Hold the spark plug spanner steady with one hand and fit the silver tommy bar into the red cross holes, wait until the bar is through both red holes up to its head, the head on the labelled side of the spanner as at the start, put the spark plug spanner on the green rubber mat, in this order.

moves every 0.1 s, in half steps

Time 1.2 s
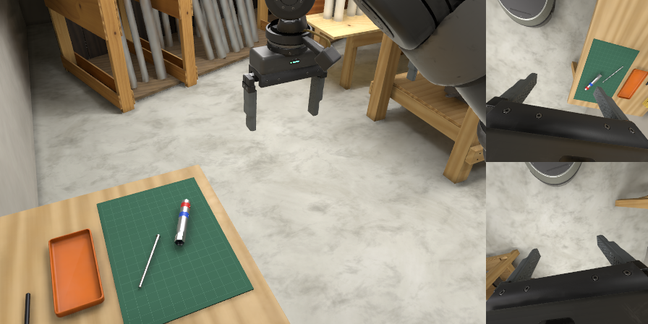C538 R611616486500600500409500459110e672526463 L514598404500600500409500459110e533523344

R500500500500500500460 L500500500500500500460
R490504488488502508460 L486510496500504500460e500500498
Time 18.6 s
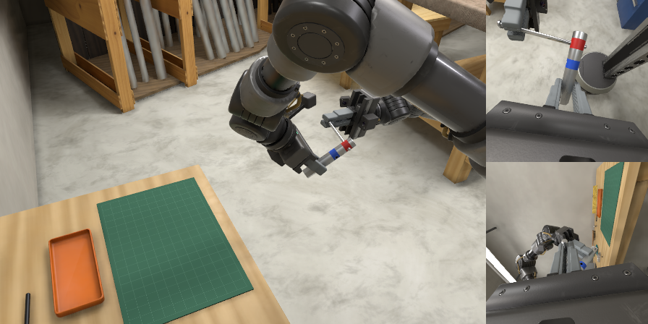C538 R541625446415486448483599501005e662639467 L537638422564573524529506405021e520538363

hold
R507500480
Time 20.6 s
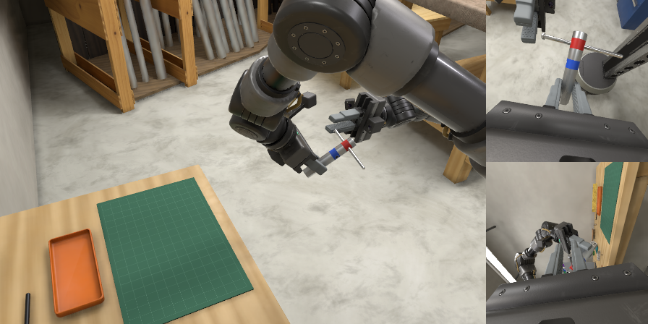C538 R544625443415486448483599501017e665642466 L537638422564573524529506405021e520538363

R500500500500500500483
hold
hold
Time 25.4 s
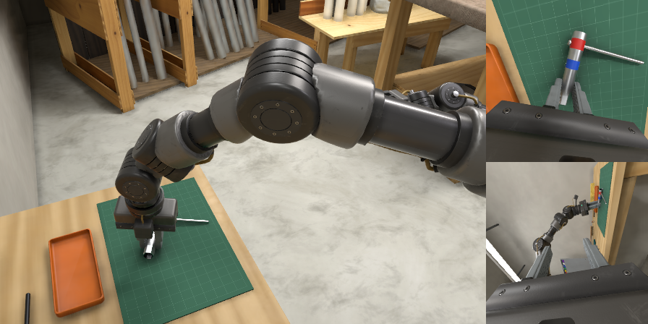C538 R560628450416486448483599501060e679648472 L449668394492599513600508501021e509563366

hold
L500500500500500500519
hold
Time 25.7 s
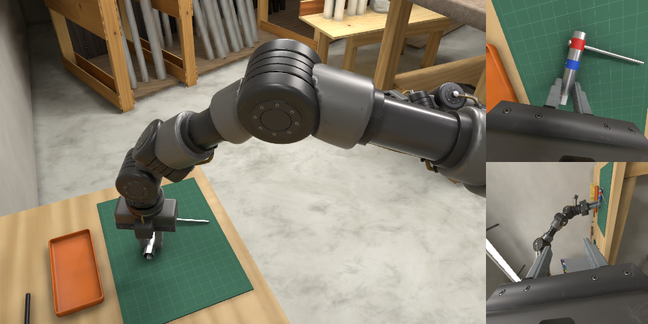C538 R560628450416486448483599501060e679648472 L449668394492599514600508501021e509563366

hold
hold
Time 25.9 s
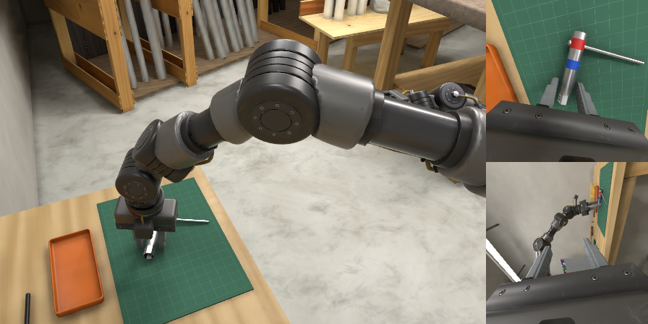C538 R560628450416486448483599501060e679648472 L449668394492599514600508501041e509563366

hold
hold
L502486500
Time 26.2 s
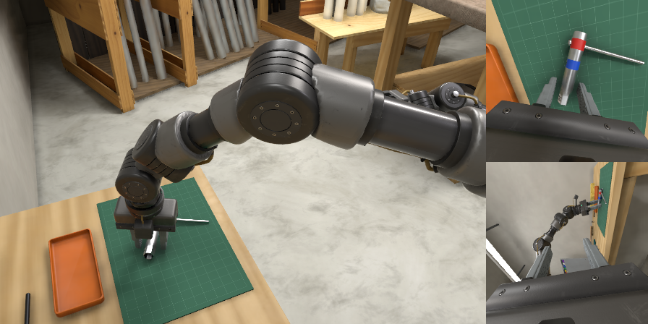C538 R560628450416486448483599501060e679648472 L449668394492599514600508501040e509563366

L502462500
L502436498500500500529
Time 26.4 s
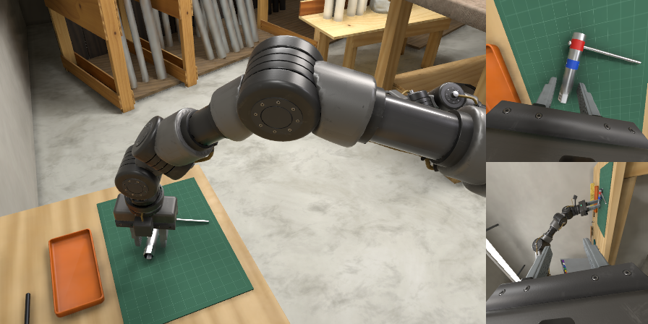C538 R559628450416486448483599501060e679648472 L449665394492599514600508501040e510561365

L504414496
L506406494
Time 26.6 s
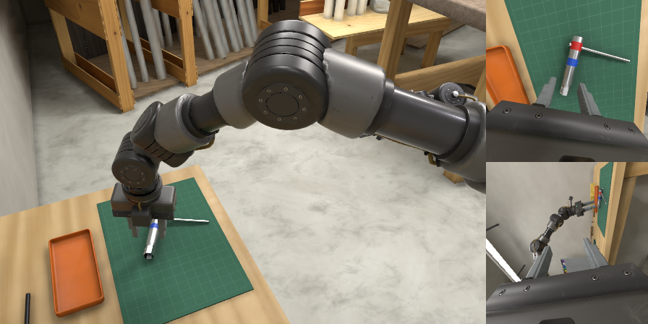C538 R560628450416486448483599501060e679648472 L449657393492599514600508501049e512556364

L506404492
L506420492500500500500
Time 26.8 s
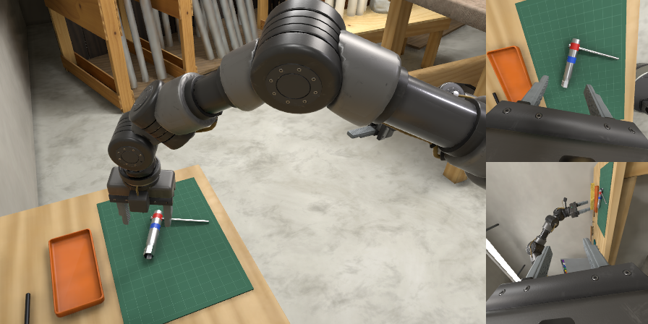C538 R560627450416486448483599501060e679648472 L450648393491599514600509501069e514549363

L504436494
L502458496
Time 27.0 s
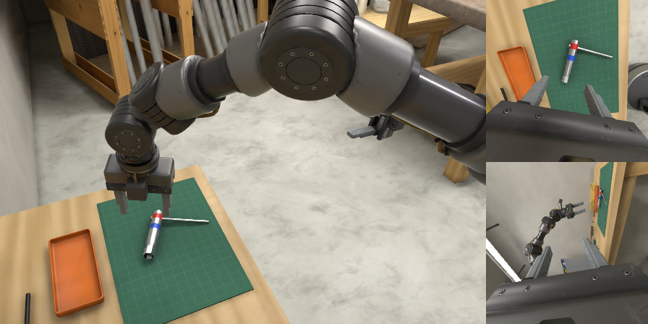C538 R560627450416486448483599501060e679648472 L450641392491599514600509501069e516545361

hold
hold
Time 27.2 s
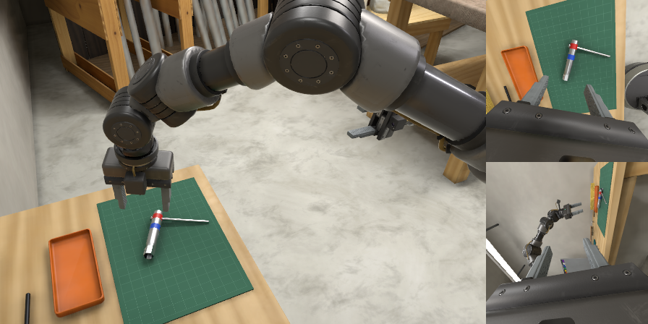C538 R560627450416486448483599501060e679648472 L450638392491599514600509501069e517543361

hold
hold
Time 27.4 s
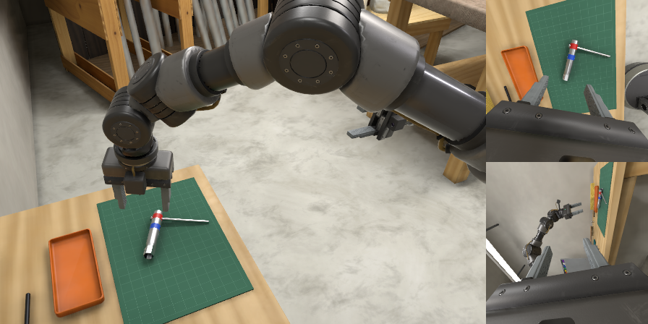C538 R560628450416486448483599501060e679648472 L450638392491599514600509501069e517543361

hold
L502498500
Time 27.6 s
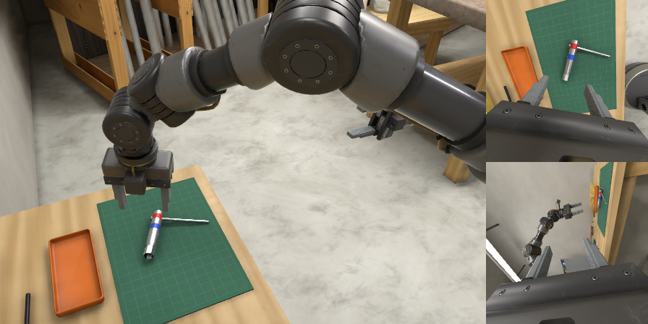C538 R560628450416486448483599501060e679648472 L450638392491599514600509501069e517543361

hold
hold
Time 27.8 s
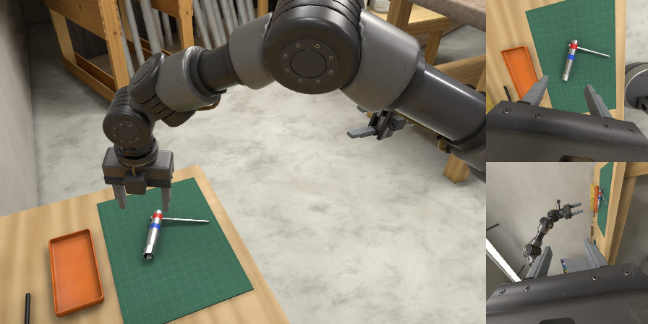C538 R560628450416486448483599501060e679648472 L450638392491599514600509501069e517543361

hold
hold
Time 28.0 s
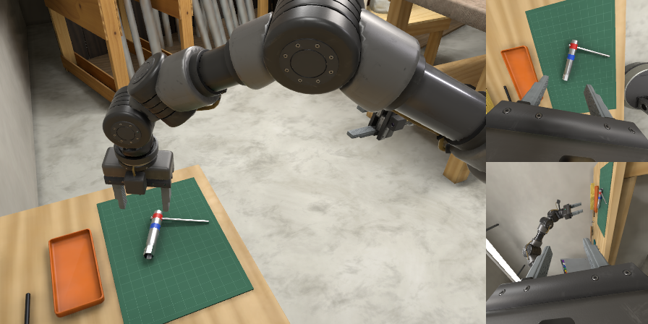C538 R560628450416486448483599501060e679648472 L450638392491599514600509501069e517543361

hold
hold
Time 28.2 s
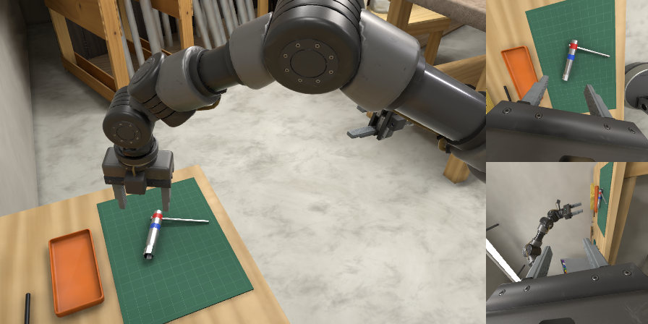C538 R560628450416486448483599501060e679648472 L450638392491599514600509501069e517543361

hold
hold
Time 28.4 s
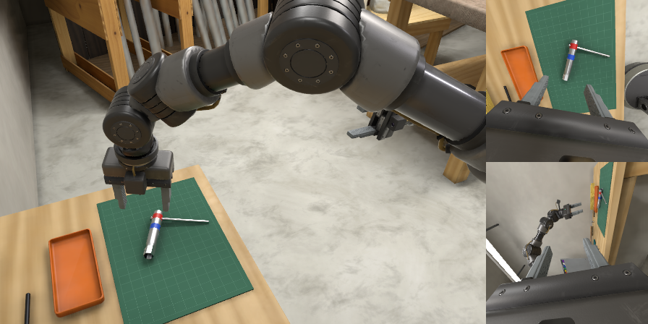C538 R560628450416486448483599501060e679648472 L450638392491599514600509501069e517543361

hold
hold
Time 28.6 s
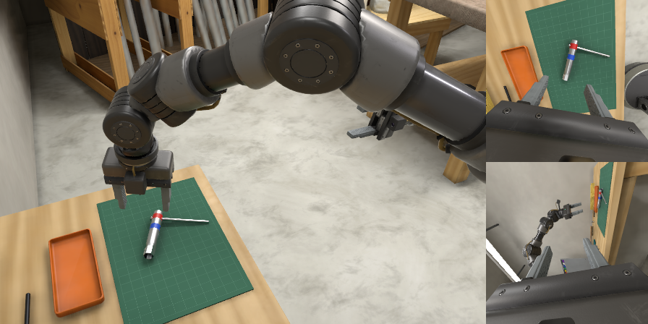C538 R560628450416486448483599501060e679648472 L450638392491599514600509501069e517543361

done
